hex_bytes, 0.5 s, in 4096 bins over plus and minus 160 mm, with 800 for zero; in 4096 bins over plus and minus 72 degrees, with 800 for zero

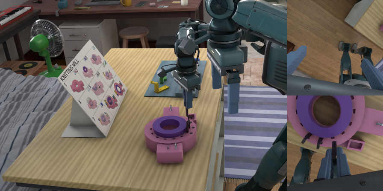R 91 673 1204, 0 100 0, -35 0 94, 8. L 138 413 765, 0 100 0, -11 0 99, 110. Base. Camera 800, -5 46 89, 100 10 0

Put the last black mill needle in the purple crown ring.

81B7E78CD7FA7F97FEF39800800800800800800000800800800
